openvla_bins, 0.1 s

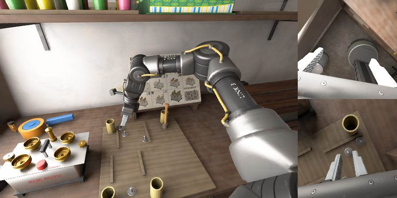R -119 106 663, -31 81 50, 0 -53 85, 26. L -502 250 88, 0 85 52, 76 -34 55, 110. Base. Head -34 32. Camera 540, 0 -85 -52

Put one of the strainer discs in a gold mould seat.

128 134 131 128 128 128 60 128 128 128 128 128 128 255 128 128 128 128 128
